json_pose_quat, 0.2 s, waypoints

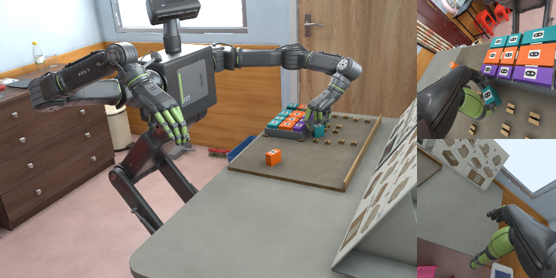R 378 -442 251, 0 0 -100, 100 0 0, 96, tips 15 -12 123, 21 106 124, 4 106 125, -13 107 122, -28 104 102. L 513 178 54, 0 -1 -100, 62 78 -1, 35, tips 15 -23 124, 24 -73 125, 6 -73 125, -10 -40 63, -21 -39 56. Camera 1075 -1122 658, -58 70 -41, 79 60 -10
{"right": {"position": [0.378, -0.442, 0.251], "rotation": [0.001, -0.707, -0.708, 0.000], "gripper": 0.096, "thumb": [0.015, -0.012, 0.123], "index": [0.021, 0.106, 0.124], "middle": [0.004, 0.106, 0.125], "ring": [-0.013, 0.107, 0.122], "little": [-0.028, 0.104, 0.102]}, "left": {"position": [0.513, 0.178, 0.054], "rotation": [0.001, 0.330, 0.944, -0.004], "gripper": 0.035, "thumb": [0.015, -0.023, 0.124], "index": [0.024, -0.073, 0.125], "middle": [0.006, -0.073, 0.125], "ring": [-0.010, -0.040, 0.063], "little": [-0.021, -0.039, 0.056]}}

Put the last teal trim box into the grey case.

{"right": {"position": [0.377, -0.442, 0.251]}, "left": {"position": [0.512, 0.179, 0.070], "rotation": [0.002, 0.330, 0.944, -0.004], "gripper": 0.020, "thumb": [0.016, -0.030, 0.123], "index": [0.023, -0.069, 0.125], "middle": [0.006, -0.068, 0.124], "ring": [-0.010, -0.040, 0.061], "little": [-0.020, -0.039, 0.054]}}
